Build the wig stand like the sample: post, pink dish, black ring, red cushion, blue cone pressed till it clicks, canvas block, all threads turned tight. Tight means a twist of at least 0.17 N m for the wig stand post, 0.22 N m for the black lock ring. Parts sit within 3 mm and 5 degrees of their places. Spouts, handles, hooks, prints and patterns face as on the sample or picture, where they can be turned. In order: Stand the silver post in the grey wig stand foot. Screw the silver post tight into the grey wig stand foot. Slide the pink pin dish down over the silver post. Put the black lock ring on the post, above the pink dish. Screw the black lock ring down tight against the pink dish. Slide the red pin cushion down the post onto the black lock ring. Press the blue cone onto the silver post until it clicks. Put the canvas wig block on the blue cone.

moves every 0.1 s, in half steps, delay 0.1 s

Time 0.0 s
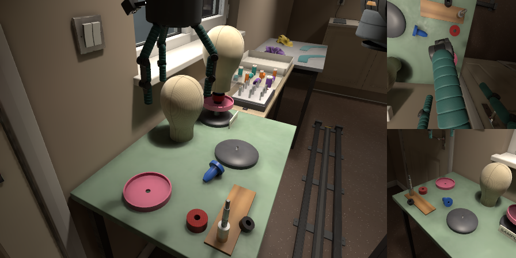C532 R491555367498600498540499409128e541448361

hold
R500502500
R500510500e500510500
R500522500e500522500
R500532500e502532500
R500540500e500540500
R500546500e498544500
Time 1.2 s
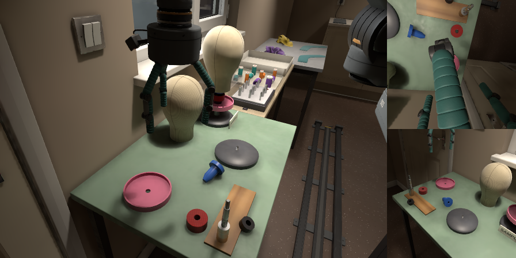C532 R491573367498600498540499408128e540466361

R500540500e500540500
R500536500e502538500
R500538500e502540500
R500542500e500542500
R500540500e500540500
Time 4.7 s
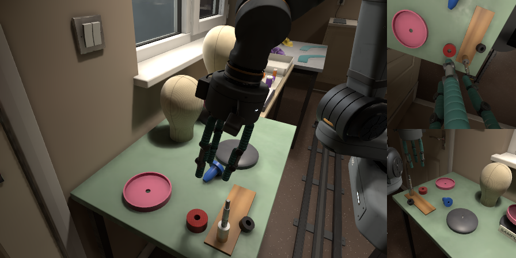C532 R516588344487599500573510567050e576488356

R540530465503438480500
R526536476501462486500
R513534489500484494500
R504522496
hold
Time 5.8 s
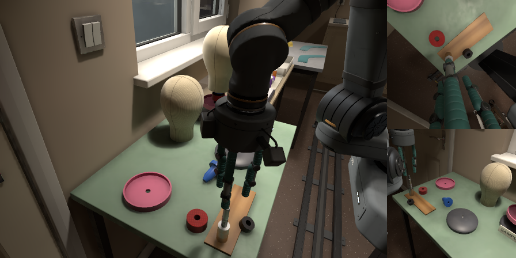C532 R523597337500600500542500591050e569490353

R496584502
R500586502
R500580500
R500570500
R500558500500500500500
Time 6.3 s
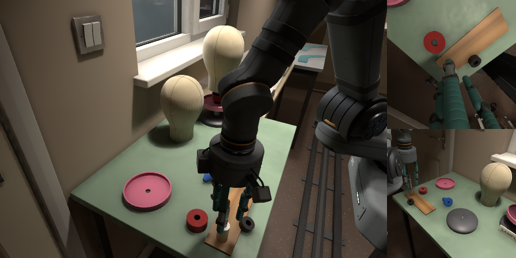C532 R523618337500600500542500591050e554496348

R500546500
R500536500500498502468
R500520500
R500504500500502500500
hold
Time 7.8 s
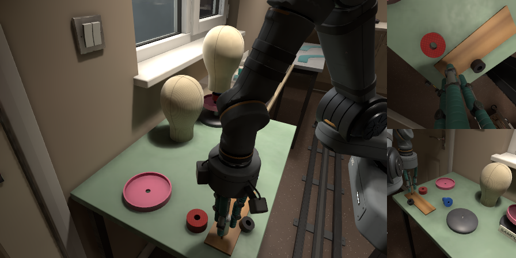C532 R523620340500600500539500592027e555495351

R522448583500448500500
R522460591500436498500
R522468591500430498500
R522474591502426500500
R522478591502426500500
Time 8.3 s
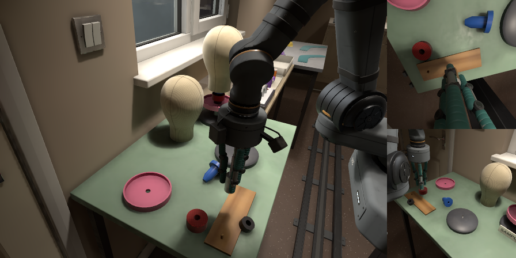C532 R529608363500600500485500599027e570491369

R524482593502426498500
R522488593502428498500
R522492593500426500500
R524496593500426500500
R525502595502426502500
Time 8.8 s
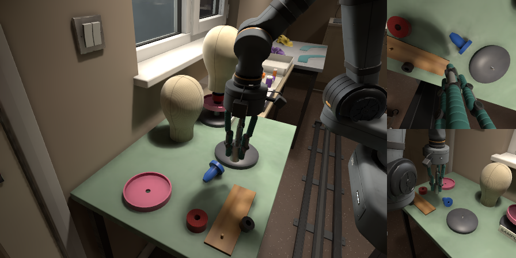C532 R535605388500600499425500567027e579491383

R523508595502426502500
R523514595502426500500
R522522593504430500500
R522532587502444500500
R519540575502460500500
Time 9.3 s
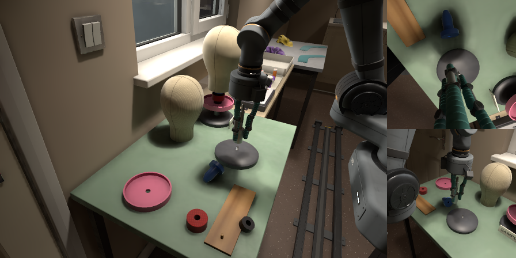C532 R542609413500600500400500507027e580494398

R511542549502476500500
R504536522502490502500
R500518506
hold
hold
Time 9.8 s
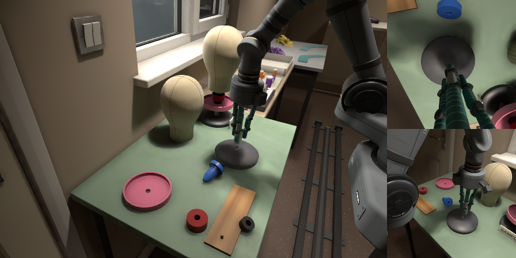C532 R544617423499600500400499492027e577498404

R500500498
hold
R502508494
R505514492
R504520496
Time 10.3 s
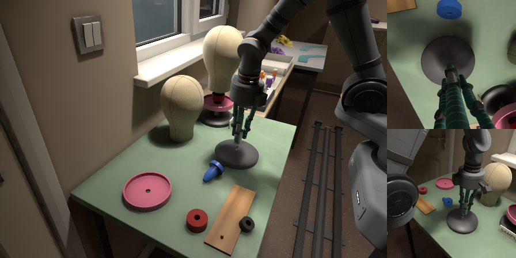C532 R544619422500600500400500492027e576499404

R500522500
R500526500
R500526500
R500516500
hold
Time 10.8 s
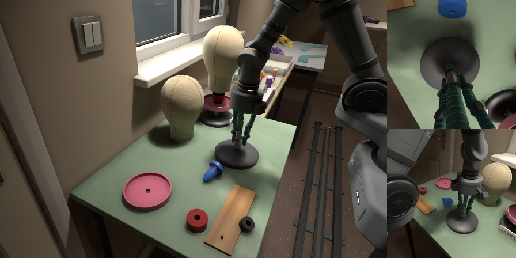C532 R545625422499600500400499492027e573501406

hold
R500508498500522500500
R500508498500548500500
R500508498500576500500
R500508498498596500500
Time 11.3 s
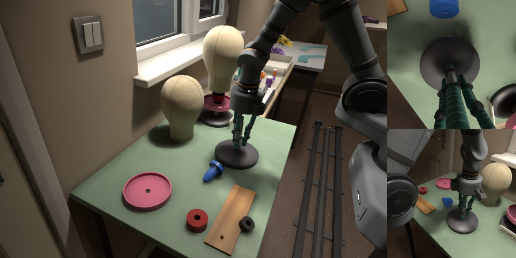C532 R545625422499600501400499509027e573501405

R500508498498606500500
R500508498498608500500
R500508498498608500500
R500508498498608500500
R500508498498608502500
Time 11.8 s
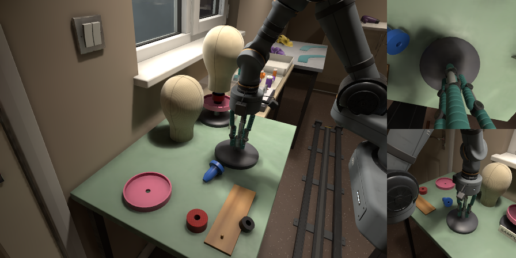C532 R545625422500600501458499591027e570500405

R500508498498608502500
R500508498498610502500
R500508498498608500500
R500508498498608500500e496504502
R500508498498608502500
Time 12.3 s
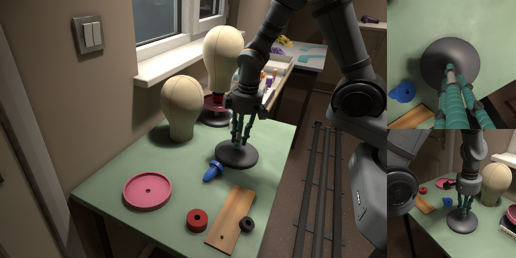C532 R545625422500600501545499589027e568500404

R500508500498606502500
R500508500498608502500
R500506500498610500500
R500506500498610500500
R500506500500608500500
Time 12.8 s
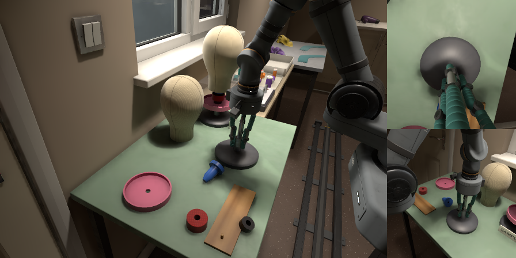C532 R545625422500600501599500510027e567500403

R500506500500608500500
R500506500498608502500
R500506500498608502500
R500506500500608500500
R500506500500610500500
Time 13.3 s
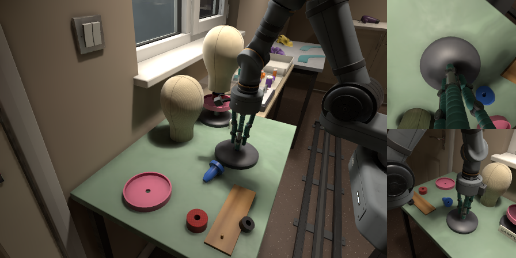C532 R545625422499600501562501422027e566499402

R500506500498608500500
R500506500498604500500
R500506500500584500500
R500506500500562500500
R500506500500536500500
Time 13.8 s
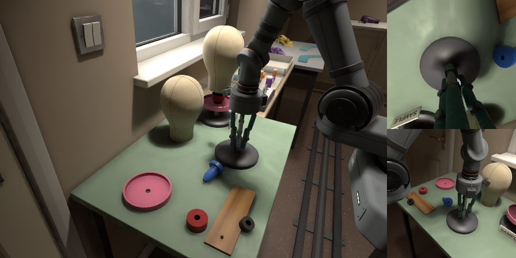C532 R545625422500600501469501405027e564500399

hold
hold
R500508500500500500512
R500508498500496500500
R500508498500478500500
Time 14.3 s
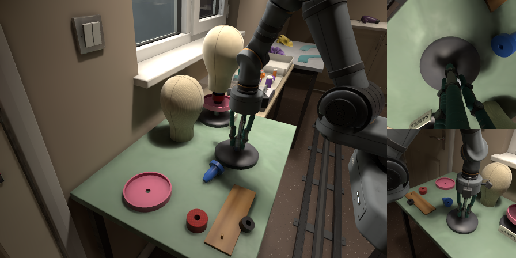C532 R545625422500600501460501408027e563500399

R500502500500456500500
R502498502500428500500
R500498500500406500500
R500500500500398500500
R500500500500396500500
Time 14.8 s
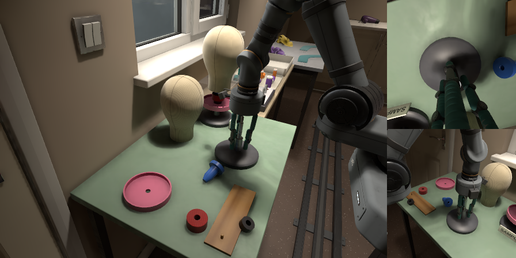C532 R545626421500600501520501402039e564500401

R500500500500394500500
R500500500500396500500
R500500500500396500500
R500500500500396500500
R500500500500396500500
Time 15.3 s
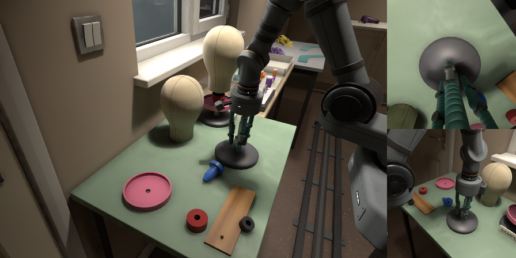C532 R545626421500600501589501454039e565500402

R500500500500394500500
R500500500500394498500
R500500500500396498500e513504511
R500500500500396500500
R502500502500396500500
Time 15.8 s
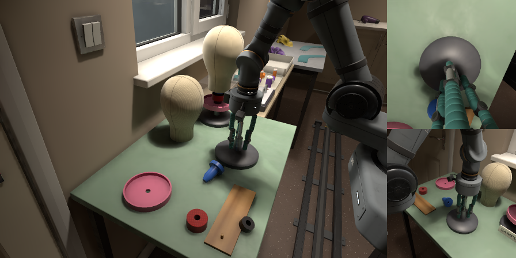C532 R544626421500600501582499557039e568500404

R500500500500396500500
R498502498500394500500
R500502500500396500500
R500500502500396498500
R500500500500396498500
